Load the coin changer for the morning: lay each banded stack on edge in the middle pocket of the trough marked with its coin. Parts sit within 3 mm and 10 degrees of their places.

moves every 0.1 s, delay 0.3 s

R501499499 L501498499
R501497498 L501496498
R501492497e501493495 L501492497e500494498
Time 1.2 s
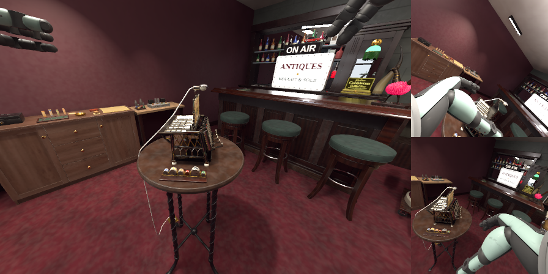C524 R531487289457587523548500588081t513490603i518589604m503590605e598493258 L445488309572509569569497428080t513510603i518411604m503411605e374527243 E494515

R501486496501500500500e502486491 L501486496501500500500e500487495
R501481495e503480491 L501480496e500481493
R501477496e502477492 L501477496e501478495
R501473498e500475491 L501473497e502476496
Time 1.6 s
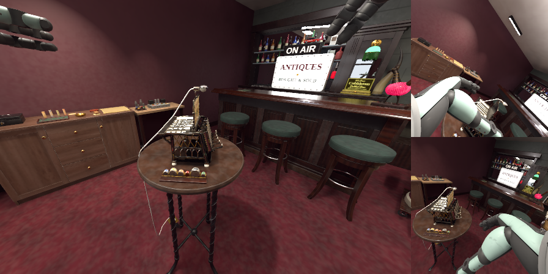C524 R531486289457587523547500588081t513490603i518589604m503590605e598493257 L445487310572509569569497428080t513510603i518411604m503411605e375528243 E494515

R501473500e499476492 L501473499e503477498
R501477501e500478494 L500477501e502479497
R500479500e501479496 L500479501e501480496
R500479499e501479496 L501479500e501479496
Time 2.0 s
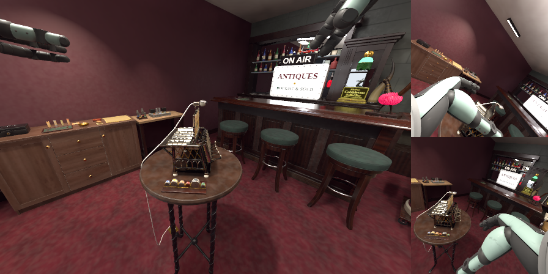C521 R531487294457587524547499588081t513490603i518589604m503590605e598494259 L444487315572508569569497428080t513510603i518411604m503411605e375529247 E494515

R501479499e501479495 L501479499e501479496
R501478499e500479496 L501478498e501480497
R501479499e501480497 L500479498e501480497
R500480499e501480497 L500480500e500480497
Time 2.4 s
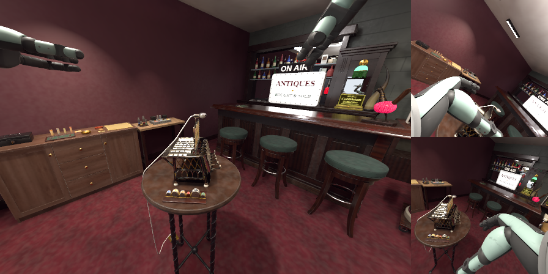C520 R530488299457587524547500588081t513490603i518589604m503590605e598495261 L444488320572508569569497428080t513510603i518411604m503411605e375530250 E494515

R500480500e501479497 L501480500e501480498
R501479500e501479497 L501479500e501479498
R501478499e500479497 L501478500e501479497
R501480499e500480498 L501480499e501480498
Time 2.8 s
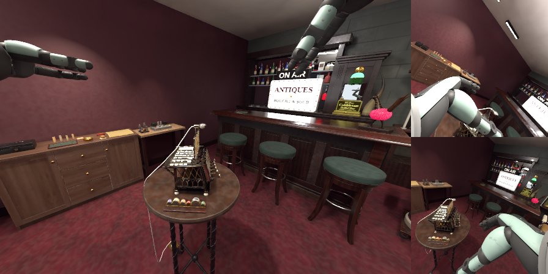C518 R530489303457587524547499588081t513490603i518589604m503590605e597495263 L443489324572508569569497428080t513510603i518411604m503411605e375531253 E494515

R501481499e501480498 L500480498e500481498
R501479499e501479498 L500479499e500479498
R501479500e500478498 L501479499e500478498
R500482500e501480499 L501482499e500480498
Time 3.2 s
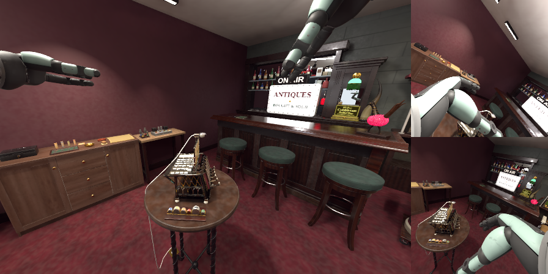C517 R529490306457587524547499588081t513490603i518589604m503590605e597496264 L443490327572508569569497428080t513510603i518411604m503411605e375531255 E494515

R501487499e503483500 L501487500e499483497
R501492499e502490500 L500492500
R501497499499500500500 L500497499499500500500
R501499499
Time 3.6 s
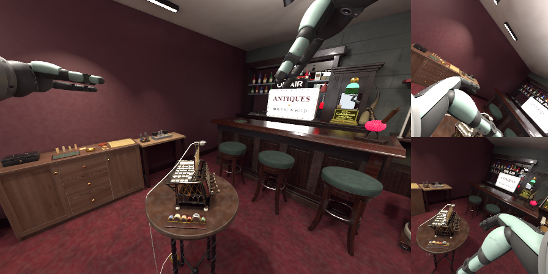C516 R529491309457587524547499588081t513490603i518589604m503590605e597495266 L443492329572508569569497428080t513510603i518411604m503411605e375531256 E494515

L501497499
hold
hold
hold
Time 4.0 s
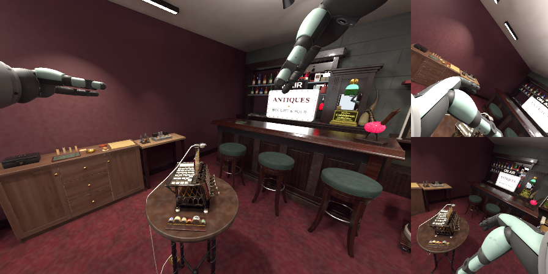C516 R529493309457587523547500588081t513490603i518589604m503590605e598496266 L443494330572509569569496428080t513510603i518411604m503411605e374532255 E494515

Li499500500m500510501
Li497500500m500536490
Li496500500m501549470
Li496500500m502537462
Lm501518470
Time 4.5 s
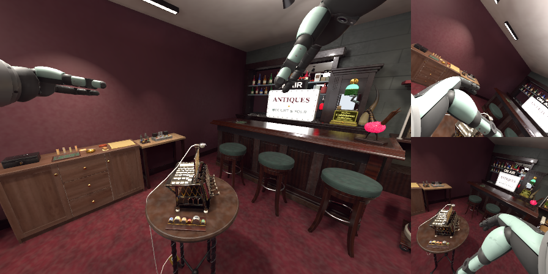C516 R529493309457587523547500588081t513490603i518589604m503590605e598496266 L443493330572509569569496428080t513510603i517411604m503417606e374532255 E494515

Lm501505486
Lm500502494
Lm500500496
Lm500500497
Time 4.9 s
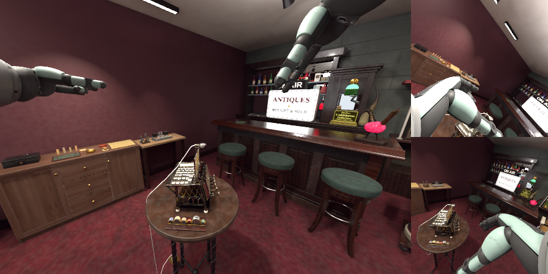C516 R529493309457587523547500588081t513490603i518589604m503590605e598496266 L443493330572509569569496428060t513510603i513412604m505462568e374532255 E494515

L505501500499502498500
L512507503497506495500
L520513506495510492500e501506509
L528519508492513487500e502507511
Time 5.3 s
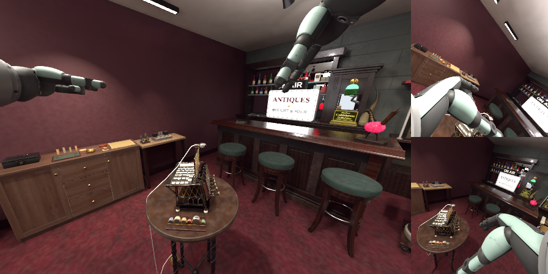C516 R529493309457587523547500588081t513490603i518589604m503590605e598496266 L443493330572509568569496428060t513511603i513412604m505463563e374532255 E494515

L535525508489517482500e503512516
L541529507485520477500e504517520
L545531503480523471500e505521522
L547534499474525465500e506526523
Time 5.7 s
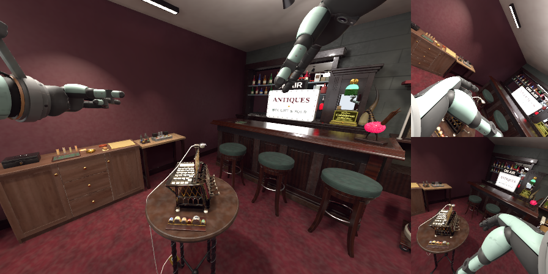C516 R529493309457587523547500588081t513490603i518589604m503590605e598496266 L453501333584502555554478419060t513511603i513412604m505463562e375534260 E494515

L546532495468525459500e507530523
L543529492462526454500e508537523
L537525491456526449500e512542523
L529522493450525445500e512547519
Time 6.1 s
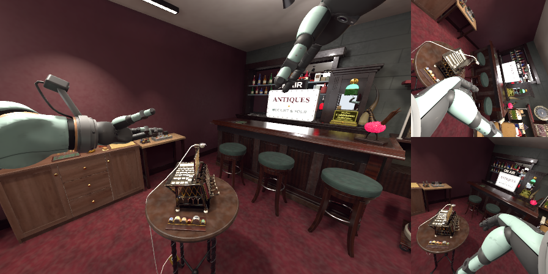C516 R529493309457587523547500588081t513490603i518589604m503590605e597496266 L473515333592472528504436423060t513511603i513412604m505463562e377543269 E494515

L519521498445524443500e517552517
L509523506440523440500e518557512
L500528513438521439500e521560507
L494537518438519437500e524561501
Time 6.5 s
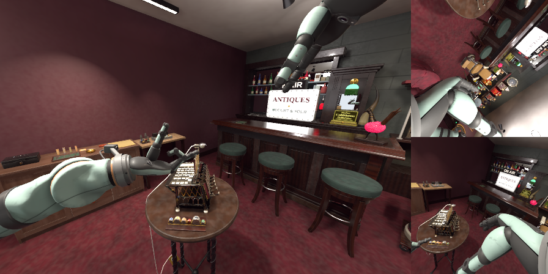C516 R529493309457587523547500588081t513490603i518589604m503590605e597496266 L487525331560428535427433489060t513511603i513412604m505463562e382560278 E494515

L489551523437515436500e526561495
L488564522439511437500e528559489
L490576516442506438500e530556484
L493583506446500441500e532551479
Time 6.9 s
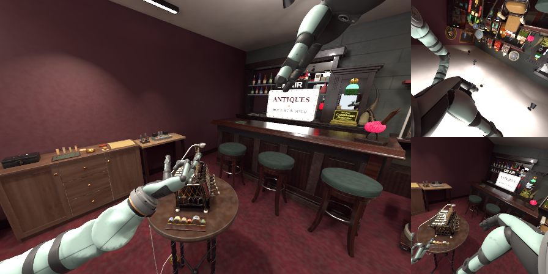C516 R529492309457587523547500588081t513490603i518589604m503590605e597496266 L484540340515453587414537535060t513511603i513413604m505463562e391585282 E494515

L497587495449495445500e533547476
L502586484453491451500e533542474
L507581474457488457500e534537472
L509570466461486464500e533531472
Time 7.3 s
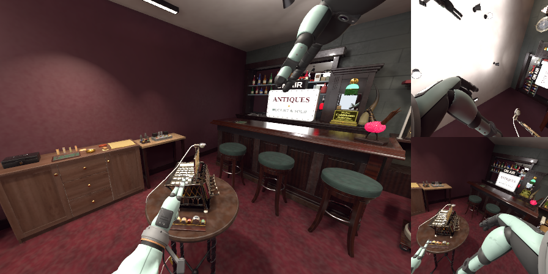C516 R529493309457587523547500588081t513490603i518589604m503590605e597496266 L480577346513527595486596475060t513511603i513413604m505463562e403609275 E494515

L511560462465486471500e532526473
L512549461470486477500e530522475
L511538462475487482500e527517477
L510528466479489487500e524513479
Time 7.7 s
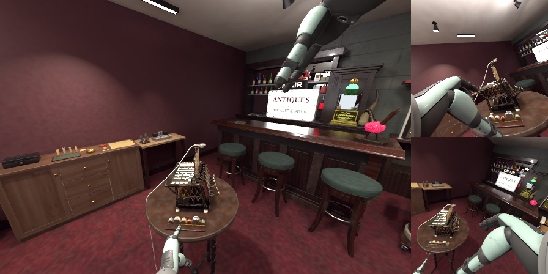C516 R529493309457587523547500588081t513490603i518589604m503590605e597496266 L484612334529567568545553428060t513511603i513413604m505463562e417625263 E494515

L508520471483491491500e520509482
L506514477488493493500e516507486
L504508483492495495500e511505490
L502504490495497498500e508503495
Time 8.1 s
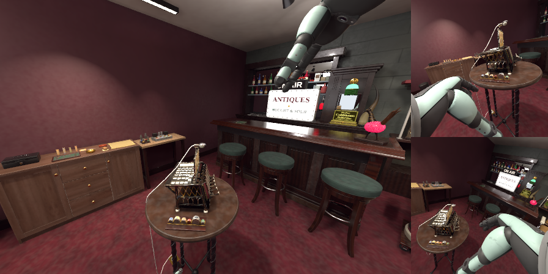C516 R529493309457587523547500588081t513490603i518589604m503590605e597496266 L489629318538579548567512427060t513511603i513413604m505463562e428633253 E494515

hold
L500499499
hold
hold
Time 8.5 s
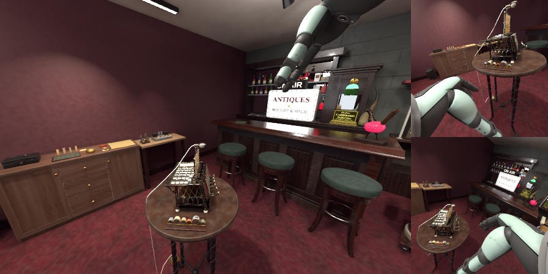C516 R529492309457587523547500588081t513490603i518589604m503590605e597496266 L491633311539582542572501431060t513511603i513413604m505463562e433635248 E494515

hold
hold
L499498499
L498497498
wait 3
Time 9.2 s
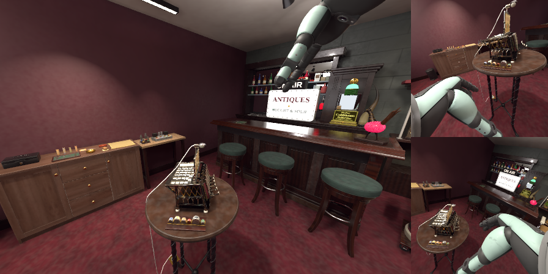C516 R529492309457587523547500588081t513490603i518589604m503590605e597496266 L491633311539582542572501431060t513511603i513413604m505463562e433635248 E494515

L500499500 B500501499
B502505495
L499499499500500499500 B506511490
B509518483
B512525477
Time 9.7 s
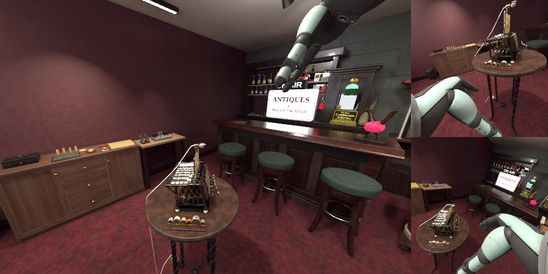C516 R529492309457587523547500588081t513490603i518589604m503590605e597496266 L490632311539582542572501431060t513511603i513413604m505463562e433635248 E494515

B516531471
L496499501 B519536466
B521541461
B524546456
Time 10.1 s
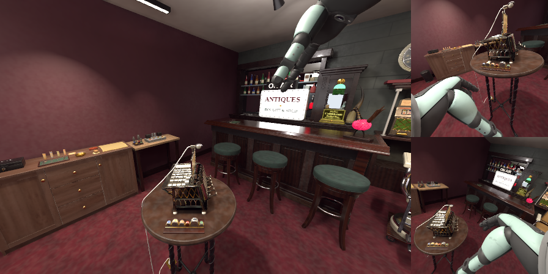C516 R528492309457587523547500588081t513490603i518589604m503590605e596495267 L489632311540582542572500431060t513511603i513413604m505463562e432635247 E494515

B527550452
B529554448
B531557445
B532559443
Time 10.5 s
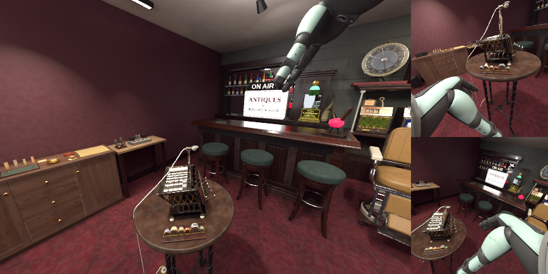C516 R529492309457587523547500588081t513490603i518589604m503590605e598496268 L490632311540582542572500431060t513511603i513413604m505463562e435635246 E494515

B533561442
B533562441
B534562440
B534562440
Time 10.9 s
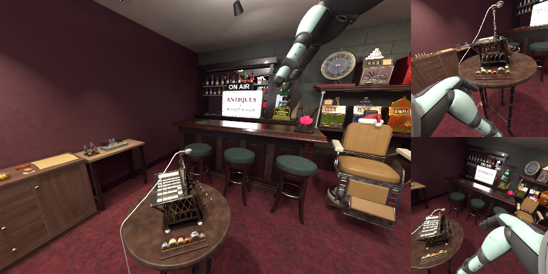C516 R529492309457587523547500588081t513490603i518589604m503590605e600495268 L491632311540582542572500431060t513511603i513413604m505463562e436635246 E494515

B533561442
B532559443
B531556445
B529554448
